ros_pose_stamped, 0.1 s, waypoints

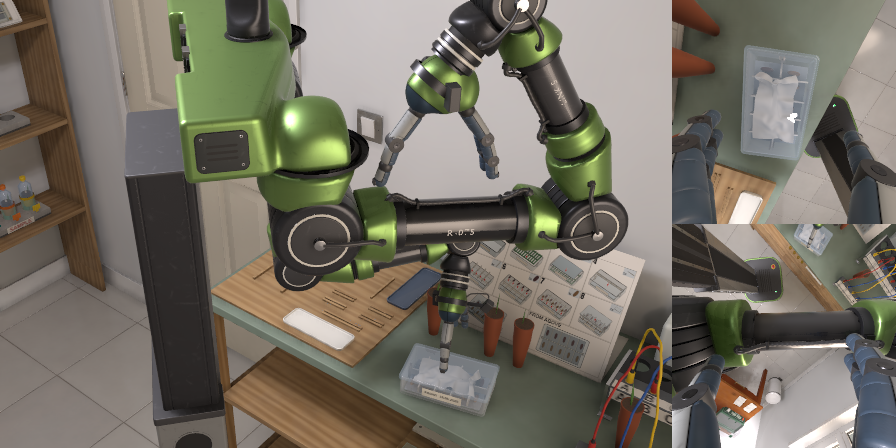R 245 -237 1645, 0 0 -100, 100 0 0, 126, tips 0 -75 146, 12 74 147, -12 74 147. L 445 127 1002, 7 -1 -100, -54 -84 -3, 126, tips 0 75 145, 12 -74 146, -12 -74 147. Base. Camera -67 -1083 2128, 17 83 -54, 98 -21 0
right_pose: {position: {x: 0.2447, y: -0.2369, z: 1.6446}, orientation: {x: -0.707, y: -0.707, z: 0.001, w: 0.001}}
right_gripper: {position: 0.1261}
right_thumb: {thumb_x: 0.0000, thumb_y: -0.0749, thumb_z: 0.1456}
right_index: {index_x: 0.0115, index_y: 0.0736, index_z: 0.1467}
right_middle: {middle_x: -0.0115, middle_y: 0.0736, middle_z: 0.1467}
left_pose: {position: {x: 0.4451, y: 0.1267, z: 1.0018}, orientation: {x: -0.959, y: 0.281, z: -0.033, w: 0.003}}
left_gripper: {position: 0.1261}
left_thumb: {thumb_x: 0.0000, thumb_y: 0.0752, thumb_z: 0.1454}
left_index: {index_x: 0.0115, index_y: -0.0744, index_z: 0.1461}
left_middle: {middle_x: -0.0115, middle_y: -0.0745, middle_z: 0.1468}
base: {forward: 0.0000, left: 0.0000, turn_left: 0.000}

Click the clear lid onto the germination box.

right_pose: {position: {x: 0.2444, y: -0.2370, z: 1.6447}, orientation: {x: -0.707, y: -0.707, z: 0.001, w: 0.001}}
left_pose: {position: {x: 0.4316, y: 0.1166, z: 1.0318}, orientation: {x: -0.963, y: 0.265, z: -0.052, w: 0.003}}
left_thumb: {thumb_x: 0.0000, thumb_y: 0.0750, thumb_z: 0.1455}
left_index: {index_x: 0.0115, index_y: -0.0743, index_z: 0.1465}
left_middle: {middle_x: -0.0115, middle_y: -0.0744, middle_z: 0.1469}
base: {forward: 0.0000, left: 0.0002, turn_left: 0.000}
